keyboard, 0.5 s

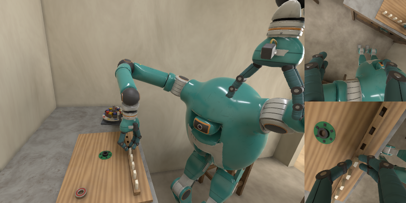R -69 424 561, 1 100 0, 71 -1 71, 14, tips 0 -16 145, 12 16 146, -12 16 146. L 279 106 353, 0 100 0, -60 0 80, 126, tips 0 75 145, 12 -74 147, -12 -74 147. Base. Camera 1286, 3 34 94, 100 -8 0

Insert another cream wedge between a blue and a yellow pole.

R> f4 z2 index 0 0 -1 middle 0 -2 0
